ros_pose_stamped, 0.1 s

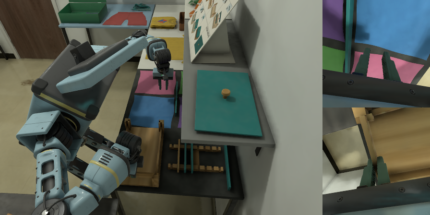R 365 -261 83, -3 -1 -100, -5 100 -1, 7. L 416 293 99, 0 1 -100, -100 -5 0, 26. Base. Camera 563 -700 910, -12 71 -70, 99 14 -3
right_pose: {position: {x: 0.3647, y: -0.2609, z: 0.0829}, orientation: {x: 0.027, y: -1.000, z: 0.003, w: 0.014}}
right_gripper: {position: 0.0068}
left_pose: {position: {x: 0.4159, y: 0.2934, z: 0.0989}, orientation: {x: -0.724, y: 0.690, z: 0.004, w: 0.003}}
left_gripper: {position: 0.0258}
base: {forward: 0.0000, left: 0.0000, turn_left: 0.000}

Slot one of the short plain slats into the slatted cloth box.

right_pose: {position: {x: 0.3648, y: -0.2610, z: 0.0769}, orientation: {x: 0.027, y: -1.000, z: 0.002, w: 0.014}}
right_gripper: {position: 0.0000}
